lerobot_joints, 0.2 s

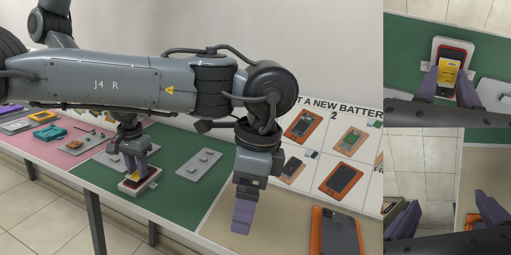R joints 6 -1 -13 86 16 -93 9, 460 -180 180, -1 0 -100, 22 98 0, 94. L joints -24 -1 -36 88 39 -58 62, 205 69 47, 9 4 -100, -90 43 -7, 33. Torso joints 746. Base. Camera 366 -497 470, -1 90 -43, 100 4 6
{"right_j1.pos": 6.0, "right_j2.pos": -0.5, "right_j3.pos": -12.5, "right_j4.pos": 86.3, "right_j5.pos": 16.0, "right_j6.pos": -92.7, "right_j7.pos": 9.3, "right_grip.pos": 100, "left_j1.pos": -24.3, "left_j2.pos": -1.0, "left_j3.pos": -35.8, "left_j4.pos": 87.6, "left_j5.pos": 39.2, "left_j6.pos": -58.4, "left_j7.pos": 62.1, "left_grip.pos": 35, "t1.pos": 746.4, "forward.pos": 0.0, "left.pos": 0.0, "turn_left.pos": 0.0}

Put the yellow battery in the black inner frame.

{"right_j1.pos": 6.0, "right_j2.pos": -0.5, "right_j3.pos": -12.5, "right_j4.pos": 86.3, "right_j5.pos": 16.0, "right_j6.pos": -92.7, "right_j7.pos": 9.3, "right_grip.pos": 100, "left_j1.pos": -24.3, "left_j2.pos": -1.1, "left_j3.pos": -35.6, "left_j4.pos": 87.4, "left_j5.pos": 38.8, "left_j6.pos": -58.3, "left_j7.pos": 62.1, "left_grip.pos": 29, "t1.pos": 746.4, "forward.pos": 0.0, "left.pos": 0.1, "turn_left.pos": 0.0}
